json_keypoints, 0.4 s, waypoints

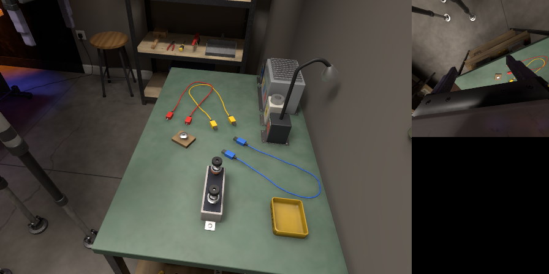R 386 266 1175, 0 0 -100, 0 100 0, 110. Base. Camera 923 -164 1408, -22 69 -69, 94 35 4
{"arm": {"points": [385.0, 266.4, 1295.3, 385.6, 201.4, 1175.3, 385.7, 331.4, 1175.3]}, "base": [0.0, 0.0, 0.000]}

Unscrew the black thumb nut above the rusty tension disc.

{"arm": {"points": [388.0, 267.6, 1293.9, 388.0, 202.4, 1174.0, 388.1, 332.4, 1173.8]}, "base": [86.5, 43.0, 0.000]}
